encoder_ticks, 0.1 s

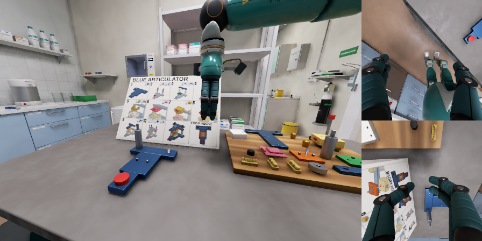R joints 97 73 -75 103 -79 88 88, 474 -250 142, 1 1 -100, -80 59 0, 29, tips 0 -24 145, 12 22 147, -12 23 146. L joints 104 78 -66 115 -69 98 -27, 398 227 232, 0 0 -100, 0 -100 0, 126, tips 0 75 145, 12 -74 147, -12 -74 147. Torso joints 467. Base. Head -24 14. Camera 193 -38 206, 88 -39 -25, -41 -91 0
3155,2879,1190,3220,1144,3045,3047,29,0,-24,145,12,22,147,-12,23,146,3231,2938,1295,3359,1264,3160,1739,126,0,75,145,12,-74,147,-12,-74,147,467,0,0,2048,1775,2211

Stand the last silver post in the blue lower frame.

3118,2977,1210,3277,1156,3048,2820,29,0,-24,145,12,22,147,-12,23,146,3231,2938,1295,3359,1263,3161,1740,126,0,75,145,12,-74,147,-12,-74,147,467,0,0,2048,1774,2211
